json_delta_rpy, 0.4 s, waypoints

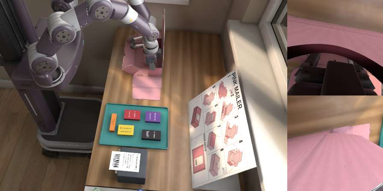R 508 -11 820, 11 0 -99, -1 -100 0, 0. L 481 128 755, 1 0 -100, -2 -100 0, 84. Base. Camera 472 -904 1766, 0 60 -80, 100 5 4

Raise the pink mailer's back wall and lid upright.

{"right": {"position": {"x": -8.9, "y": 0.4, "z": -3.1}, "rotation": {"roll": 0.2, "pitch": 3.0, "yaw": 0.2}}, "left": {"position": {"x": -0.9, "y": 0.2, "z": -6.4}, "rotation": {"roll": 0.1, "pitch": -0.4, "yaw": 0.1}}, "base": {"forward": 0.3, "left": 0.0, "turn_left": 0.0}}
